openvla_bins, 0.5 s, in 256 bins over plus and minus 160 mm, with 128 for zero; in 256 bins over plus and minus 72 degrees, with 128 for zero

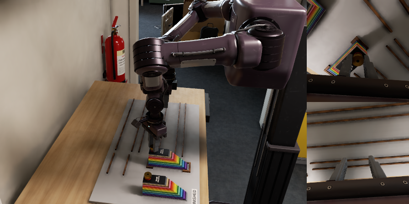R 60 1 1471, -3 86 50, 12 -50 86, 48. L 0 180 1256, -3 87 50, -53 -43 73, 24. Base. Camera 1632, 3 -86 -50

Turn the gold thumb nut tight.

128 128 128 128 128 128 111 128 128 128 128 128 128 80 128 128 128
